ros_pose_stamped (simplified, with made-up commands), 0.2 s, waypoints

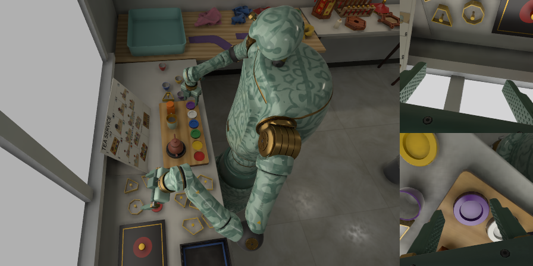R 333 -286 60, 0 0 -100, -85 53 0, 66. L 466 332 270, 64 0 -77, -1 100 0, 110. Base. Camera 298 578 1095, -2 -53 -85, -100 -3 4
right_pose: {position: {x: 0.3327, y: -0.2864, z: 0.0598}, orientation: {x: -0.487, y: 0.873, z: 0.000, w: 0.001}}
right_gripper: {position: 0.0660}
left_pose: {position: {x: 0.4664, y: 0.3317, z: 0.2697}, orientation: {x: -0.004, y: 0.940, z: 0.000, w: 0.341}}
left_gripper: {position: 0.1100}
base: {forward: 0.0000, left: 0.0000, turn_left: 0.000}

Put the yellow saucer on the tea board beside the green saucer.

right_pose: {position: {x: 0.3288, y: -0.3248, z: 0.0654}, orientation: {x: -0.495, y: 0.869, z: 0.000, w: 0.001}}
right_gripper: {position: 0.0700}
left_pose: {position: {x: 0.4662, y: 0.3315, z: 0.2698}, orientation: {x: -0.004, y: 0.940, z: 0.000, w: 0.341}}
base: {forward: 0.0001, left: 0.0002, turn_left: 0.000}
